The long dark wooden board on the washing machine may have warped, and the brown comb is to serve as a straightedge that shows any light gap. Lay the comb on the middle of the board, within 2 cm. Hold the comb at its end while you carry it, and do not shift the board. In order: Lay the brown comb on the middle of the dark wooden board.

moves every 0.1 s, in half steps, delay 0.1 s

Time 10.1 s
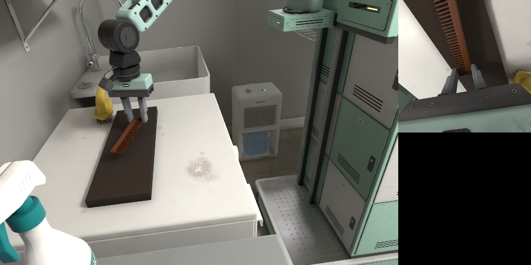C531 R449590418500600500401500513031e506497472

R473534519500468502500
R489530509500478502500
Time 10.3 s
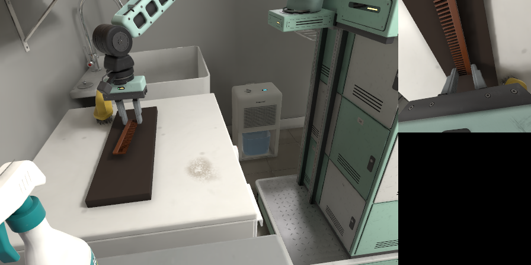C531 R444594421500600500400500499031e504503473

R498518502500488500500
R502508498500496500500
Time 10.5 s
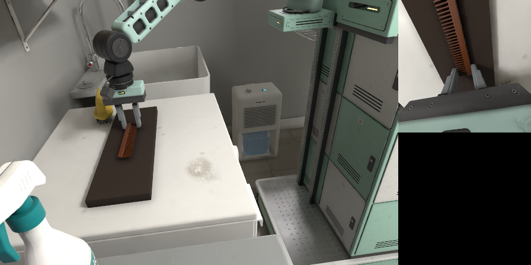C531 R443597422500600500400500492031e504506474

hold
hold
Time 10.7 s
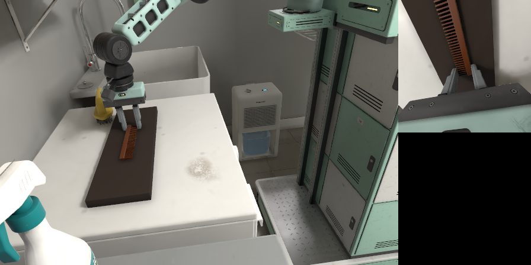C531 R443597422500600500400500491031e504508473

R502498500500500500515
hold
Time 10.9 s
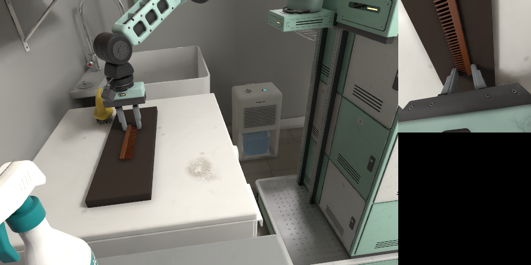C531 R443597421500600500400500491031e504508473

hold
hold
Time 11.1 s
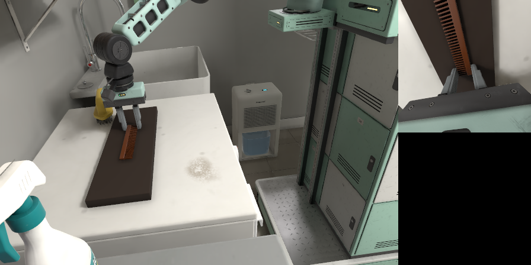C531 R443597422500600500400500491042e504508473

R502494500
R502474500
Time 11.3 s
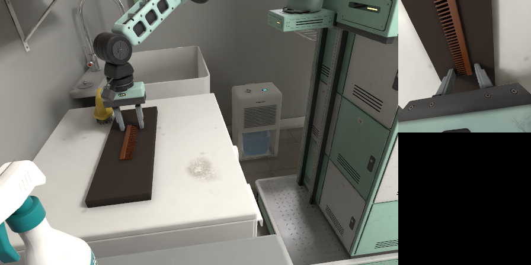C531 R443597422500600500400500491046e504508473

R502450500500500500540
R502424500500500500540
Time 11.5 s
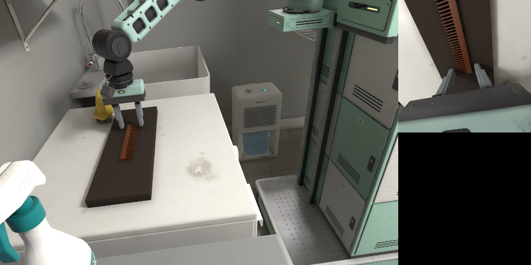C531 R443594422500600500400500491060e504506474

R502410500500500500535
R502422500
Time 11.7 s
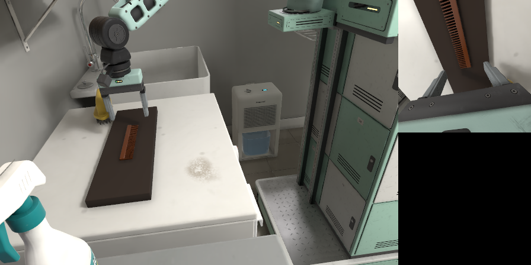C531 R443585421500600500400500491100e504501474

R502450500
R502474500
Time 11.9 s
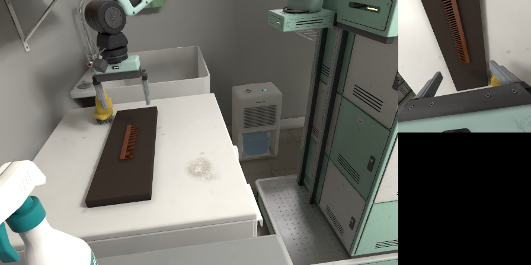C531 R444578422500600500400500491110e505495475

hold
hold
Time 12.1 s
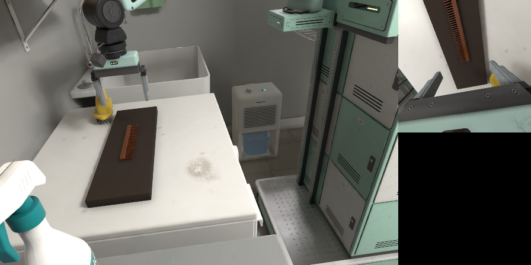C531 R443576421500600500400500491110e505494475

hold
hold
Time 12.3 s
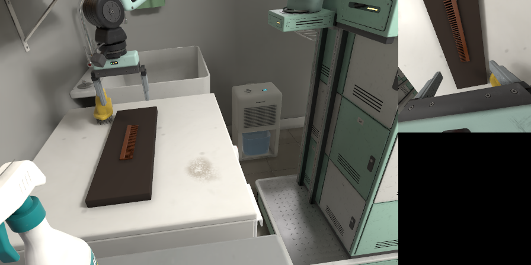C531 R443576421500600500400500491110e505493475

hold
hold
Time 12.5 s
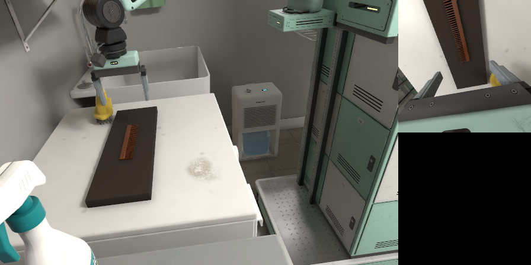C531 R443576421500600500400500491110e505493475

hold
hold
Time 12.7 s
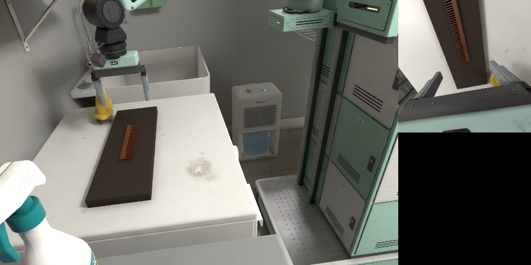C531 R443576422500600500400500491110e505494475

hold
hold
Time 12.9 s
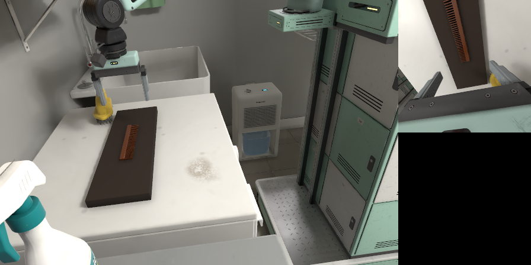C531 R443576422500600500400500491110e505494475

hold
hold
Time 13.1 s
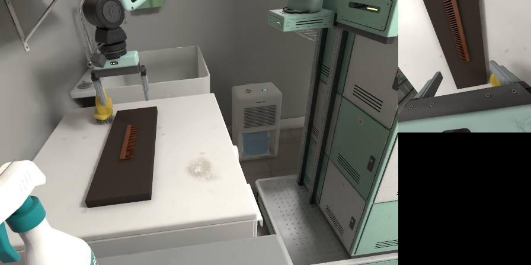C531 R443576422500600500400500491110e505494475

hold
hold
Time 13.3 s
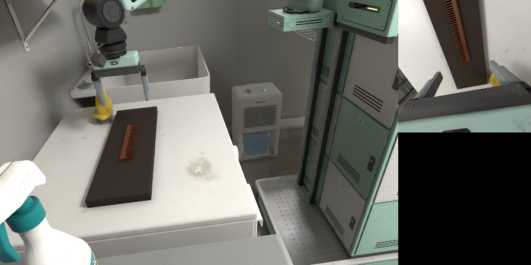C531 R443576422500600500400500491110e505494475

hold
hold
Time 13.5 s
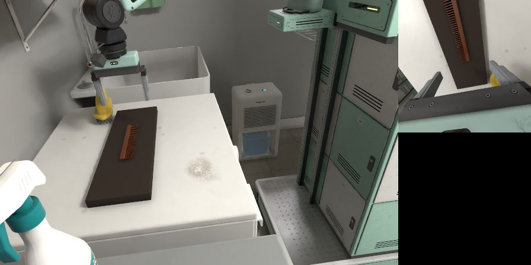C531 R443576422500600500400500491110e505494475

hold
hold
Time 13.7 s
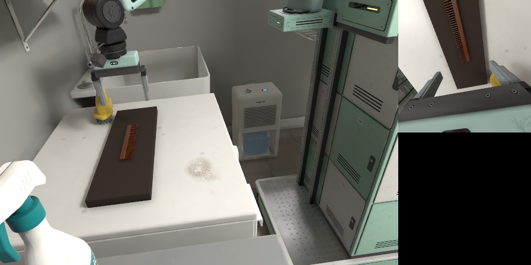C531 R443576422500600500400500491110e505494475

done
